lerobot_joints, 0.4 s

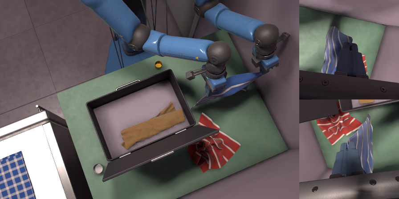R joints -44 28 94 -18 -111 -55, 510 105 299, 32 -8 -94, -95 -2 -32, 3. L joints 13 10 121 -9 -109 -104, 506 345 295, 31 23 -92, 95 1 32, 3. Torso joints 789. Base. Camera 674 -210 1339, -21 8 -97, 37 93 0
{"right_j1.pos": -43.5, "right_j2.pos": 28.2, "right_j3.pos": 94.1, "right_j4.pos": -17.5, "right_j5.pos": -110.6, "right_j6.pos": -54.5, "right_grip.pos": 3, "left_j1.pos": 12.6, "left_j2.pos": 10.1, "left_j3.pos": 120.6, "left_j4.pos": -9.3, "left_j5.pos": -109.5, "left_j6.pos": -104.3, "left_grip.pos": 3, "t1.pos": 788.9, "forward.pos": 0.0, "left.pos": 0.0, "turn_left.pos": 0.0}

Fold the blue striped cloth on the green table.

{"right_j1.pos": -43.5, "right_j2.pos": 28.2, "right_j3.pos": 94.2, "right_j4.pos": -17.6, "right_j5.pos": -110.6, "right_j6.pos": -54.5, "right_grip.pos": 0, "left_j1.pos": 12.6, "left_j2.pos": 10.1, "left_j3.pos": 120.7, "left_j4.pos": -9.3, "left_j5.pos": -109.4, "left_j6.pos": -104.3, "left_grip.pos": 0, "t1.pos": 788.9, "forward.pos": -0.1, "left.pos": 0.0, "turn_left.pos": 0.0}
